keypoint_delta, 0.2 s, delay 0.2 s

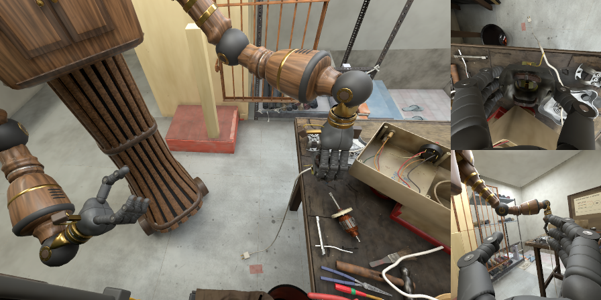R -264 432 250, 78 -39 49, 55 8 -83, 80, tips 0 -50 145, 23 48 147, 0 48 146, -23 48 147. L 247 531 358, -1 99 -14, 16 14 98, 86, tips 0 53 145, 23 -45 147, 0 -51 147, -23 -46 147. Camera 1370, -6 78 62, 100 8 0

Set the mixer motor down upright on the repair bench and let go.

R499500500497499504503500497t500500500i500500500m500500500r500500500 L515536500497495495508505521t500452490i500522497m500528497r500523497
